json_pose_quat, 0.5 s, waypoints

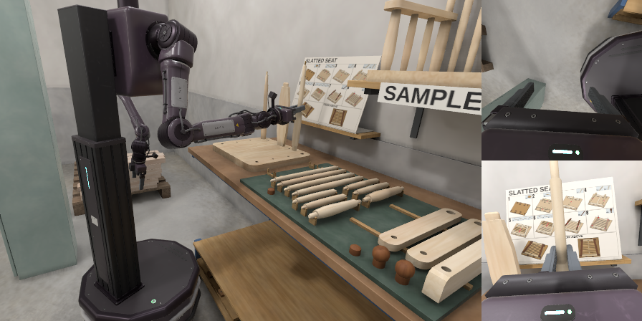R 520 -470 1014, 91 -37 20, -37 -93 0, 19. L 188 269 574, -1 23 -97, -29 -93 -22, 110. Base. Camera -567 -951 1162, 77 55 -32, 59 -80 3
{"right": {"position": [0.520, -0.470, 1.014], "rotation": [0.148, 0.621, -0.119, 0.760], "gripper": 0.019}, "left": {"position": [0.188, 0.269, 0.574], "rotation": [0.113, -0.983, 0.146, 0.021], "gripper": 0.110}, "base": [0.000, 0.000, 0.000]}

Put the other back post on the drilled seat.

{"right": {"position": [0.564, -0.484, 1.002], "rotation": [0.139, 0.606, -0.112, 0.775], "gripper": 0.000}, "left": {"rotation": [0.113, -0.983, 0.146, 0.020]}}
